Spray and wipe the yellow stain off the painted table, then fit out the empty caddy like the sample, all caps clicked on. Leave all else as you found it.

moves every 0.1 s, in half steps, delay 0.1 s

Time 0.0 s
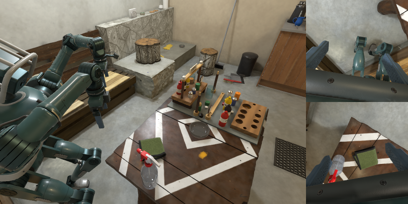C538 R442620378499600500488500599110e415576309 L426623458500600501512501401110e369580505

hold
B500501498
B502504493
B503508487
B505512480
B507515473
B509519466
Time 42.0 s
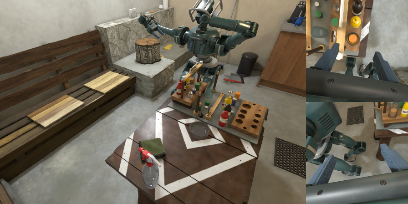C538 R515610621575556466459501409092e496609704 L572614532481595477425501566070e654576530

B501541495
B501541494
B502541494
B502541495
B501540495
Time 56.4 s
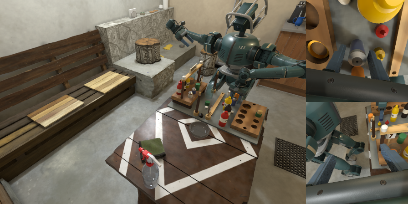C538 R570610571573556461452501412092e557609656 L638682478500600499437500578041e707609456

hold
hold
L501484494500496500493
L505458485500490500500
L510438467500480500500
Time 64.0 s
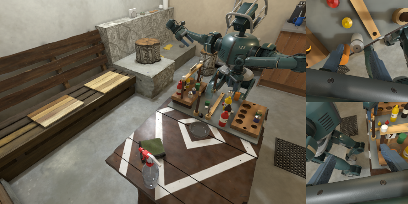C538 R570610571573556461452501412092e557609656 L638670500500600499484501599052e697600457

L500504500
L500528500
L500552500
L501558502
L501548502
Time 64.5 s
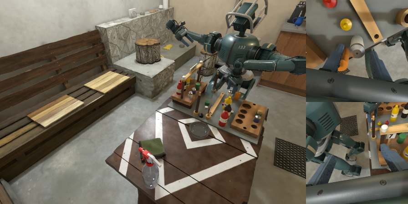C538 R570610571573556461452501412092e557609656 L638677500501600499484501599052e696603457

L500528500
hold
hold
hold
L500498500498500501474
hold
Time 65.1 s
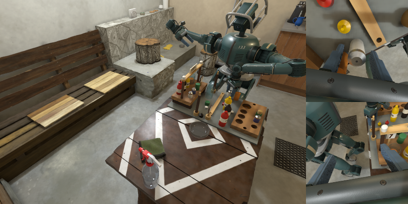C538 R570610571573556461452501412092e557609656 L638682500501600499484501599052e694607456

L500500500
hold
hold
hold
L498486497500498500493
L495458492500494500500e510476505
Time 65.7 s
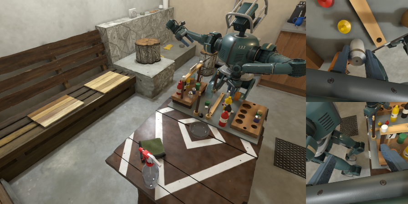C538 R570610571573556461452501412092e557609656 L638682500500600498484502599031e694606456

L486434478500484500504e519466507
L482426461500474500500e526468507
L486440440500468500500e535482503
L497466417500466500500e545500500
L504488402500466500500e553512497
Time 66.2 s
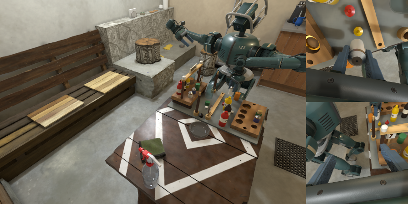C538 R570610571573556461452501412092e557609656 L635667490500600499464501593031e700600457

L510498396500466500500e547516499
L510500396500466500500e538514500
L510500396498468501500
L511502398497468499500
L511502398499468498500
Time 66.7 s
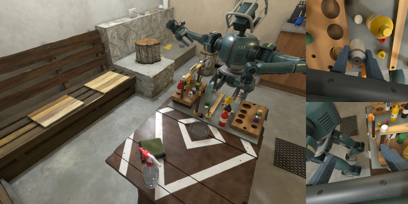C538 R570610571573556461452501412092e557609656 L638666463500600499438501578031e711604457

L510500396500466500500
L510498396498466501500
L511498398498468501500
L509500399498468501500e485498498
L514504403497468499500
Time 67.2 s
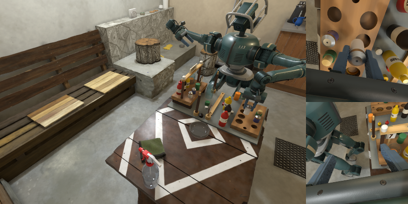C538 R570610571573556461452501412092e557609656 L641666436501600500417501556031e712607457

L523512414497468499500
L527522438500474500500
L524532463500484500500
L514528484498492501500
hold
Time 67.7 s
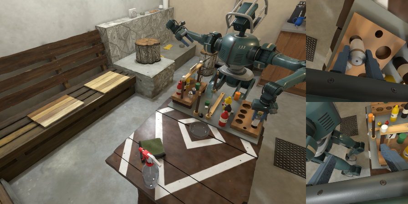C538 R570610571573556461452501412092e557609656 L647672419502600500407502537031e711609456

hold
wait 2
L500500500
L500504500
L502510499
L502512499
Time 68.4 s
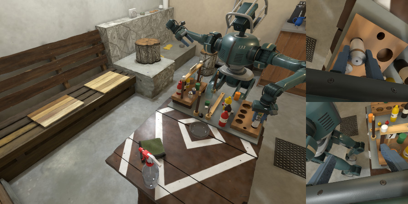C538 R570610571573556461452501412092e557609656 L647673419501600499407501536031e711610456

L503512501
L501512502
L500512500
L500512500
L500510500
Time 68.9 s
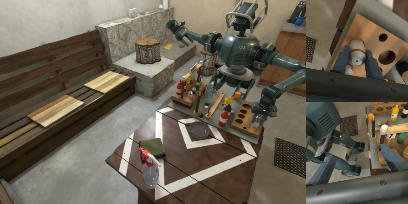C538 R570610571573556461452501412092e557609656 L648676419501600499407501536031e711611456

L500510500
L500512500
L500512500
L500512500
L500510500
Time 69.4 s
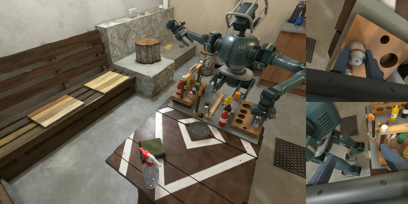C538 R570610571573556461452501412092e557609656 L648679419501600499407501536031e711612455

hold
hold
L500502500500500500521
hold
hold
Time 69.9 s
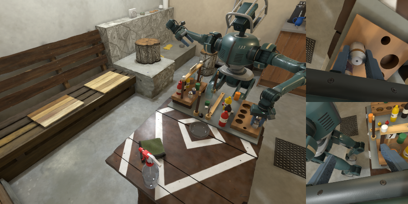C538 R570610571573556461452501412092e557609656 L648680419501600499407502536035e711612455

hold
L500500500
hold
L498488501
L497460502
L483438506500502500500
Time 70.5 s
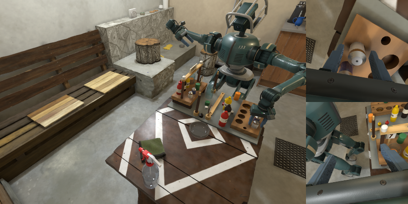C538 R570610571573556461452501412092e557609656 L648680419501600499407502536052e711612455

L455434519500506500500e465468501
L427442530502510499500e442466502
L414450536501512497500
L411456538500512500500
L411460538500510500500
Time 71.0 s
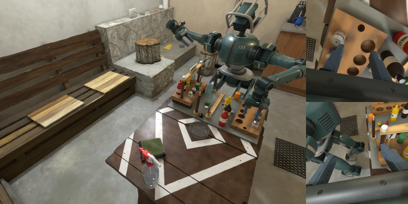C538 R570610571573556461452501412092e557609656 L634665424502600499409502542052e701605456

L408466538500510500500
L404474540500512500500
L404482540500512500500
L404494540500512500500
L405506542500512500500
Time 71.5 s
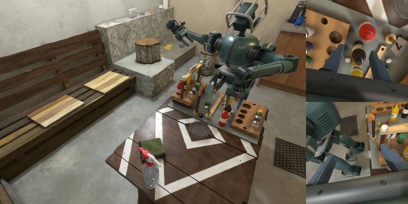C538 R570610571573556461452501412092e557609656 L610656434502600499414502551052e679602460

L411518538500512500500
L422522534500510500500
L440522524500506500500
L460516516500504500500
L481508507
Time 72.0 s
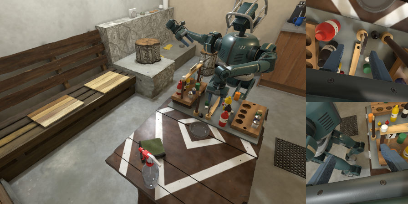C538 R570610571573556461452501412092e557609656 L588660443503600500419503558052e657607470

hold
L502500499499500503500
hold
hold
hold
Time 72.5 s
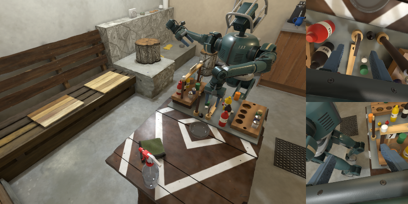C538 R570610571573556461452501412092e557609656 L586661444502600499419502559052e655608471

L497524499500500500475
L497548499
L500558500e495520496
L502546499
L500524500
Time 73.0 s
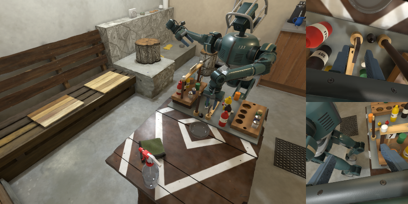C538 R570610571573556461452501412092e557609656 L586669444502600500419502559029e655611470

hold
hold
hold
L500500500500500500479
hold
hold
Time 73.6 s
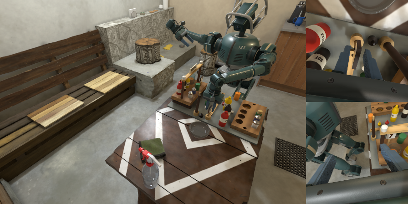C538 R570610571573556461452501412092e557609656 L586672444502600499419502559025e655612470

hold
hold
hold
L500484500500500500497
L501454502
L508426512
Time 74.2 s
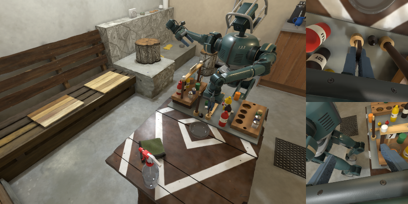C538 R570610571573556461452501412092e557609656 L586671444502600499419502559007e655611470

L523414528
L538412540
L549416543
L564434537
L583458525
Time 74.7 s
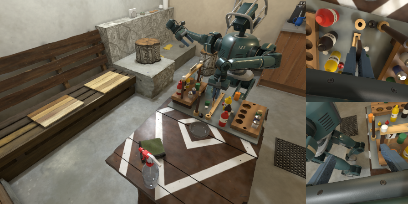C538 R570610571573556461452501412092e557609656 L592650451501600499419502559007e665599467

L599482513e600478471
L605502501
L607514496
L606520491
L608520490
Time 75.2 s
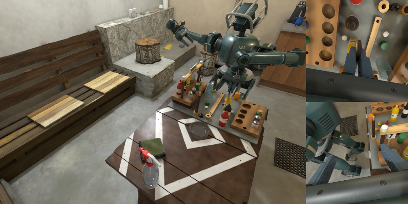C538 R570610571573556461452501412092e557609656 L617646455501600499419501559007e691595460

L607518493
L606518494
L604516492e599526510
L606520494
L603524498
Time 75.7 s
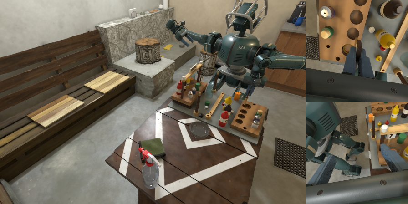C538 R570610571573556461452501412092e557609656 L645651453501600499419501559007e718602459

L598530501
L590536504
L573540506
L548538505
L525528503
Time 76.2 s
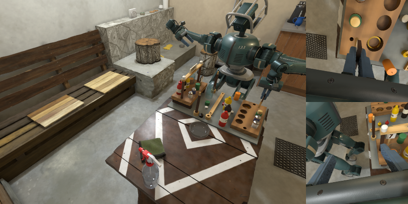C538 R570610571573556461452501412092e557609656 L669659454501600499419501559007e741615466

L510514501
L503504501502500499500
hold
L497498499
hold
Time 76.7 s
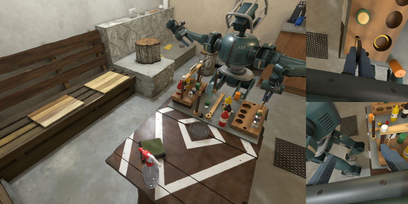C538 R570610571573556461452501412092e557609656 L673663454502600500419501559007e744617468

hold
L500500500
hold
L500506500
L500510500
L502512499
L502512499
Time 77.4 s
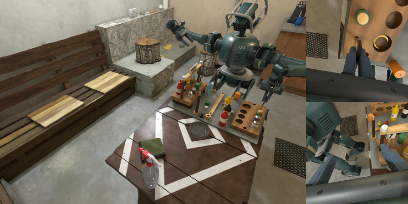C538 R570610571573556461452501412092e557609656 L672664454502600500419501559007e744617468

L500512500
L500512500
L500512500
L500512500
L500512500
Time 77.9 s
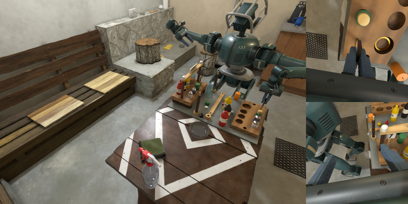C538 R570610571573556461452501412092e557609656 L672667454502600500419501559007e745618468

L500512500
L500512500
L500512500
L500510500
L500506500
